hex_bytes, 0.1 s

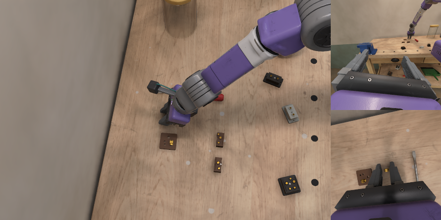R -73 952 368, -44 90 5, 12 0 99, 24. L 715 753 -28, -100 7 3, 5 28 96, 94. Camera 970, -7 92 38, 100 8 0

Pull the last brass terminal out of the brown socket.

8107F57CF800800800BEF800800800800800800000
